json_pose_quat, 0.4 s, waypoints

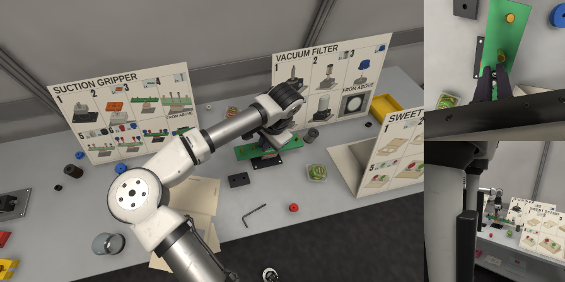R 586 -313 96, 1 0 -100, 100 0 1, 9. Base. Camera 445 -16 655, 41 -27 -87, -60 -80 -4
{"arm": {"position": [0.586, -0.313, 0.096], "rotation": [0.001, 0.708, 0.706, 0.003], "gripper": 0.009}, "base": [0.000, 0.000, 0.000]}

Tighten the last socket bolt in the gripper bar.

{"arm": {"position": [0.591, -0.316, 0.096], "rotation": [-0.003, 0.957, 0.289, 0.003], "gripper": 0.000}}
